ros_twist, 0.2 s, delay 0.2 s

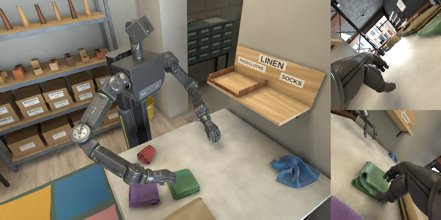R 505 -311 72, 18 26 -95, 52 79 32, 39, tips 13 14 105, 17 66 105, 3 65 105, -11 65 102, -23 67 92. L 523 71 58, 42 -22 -88, -78 41 -47, 40, tips 12 -13 105, 18 -65 105, 3 -66 105, -11 -66 102, -23 -68 92. Base. Camera 921 -705 907, -57 58 -58, 75 66 -8

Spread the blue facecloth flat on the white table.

right_twist: {linear: {x: 0.001, y: -0.001, z: 0.006}, angular: {x: 0.00, y: 0.00, z: 0.00}}
right_gripper: {position: 0.039}
right_thumb: {thumb_x: 0.000, thumb_y: 0.000, thumb_z: 0.000}
right_index: {index_x: 0.000, index_y: 0.000, index_z: 0.000}
right_middle: {middle_x: 0.000, middle_y: 0.000, middle_z: 0.000}
right_ring: {ring_x: 0.000, ring_y: 0.000, ring_z: 0.000}
right_little: {little_x: 0.000, little_y: 0.000, little_z: 0.000}
left_twist: {linear: {x: 0.000, y: 0.000, z: 0.000}, angular: {x: 0.00, y: 0.00, z: 0.00}}
left_gripper: {position: 0.040}
left_thumb: {thumb_x: 0.000, thumb_y: 0.000, thumb_z: 0.000}
left_index: {index_x: 0.000, index_y: 0.000, index_z: 0.000}
left_middle: {middle_x: 0.000, middle_y: 0.000, middle_z: 0.000}
left_ring: {ring_x: 0.000, ring_y: 0.000, ring_z: 0.000}
left_little: {little_x: 0.000, little_y: 0.000, little_z: 0.000}
cmd_vel: {linear: {x: 0.000, y: 0.000}, angular: {z: 0.00}}
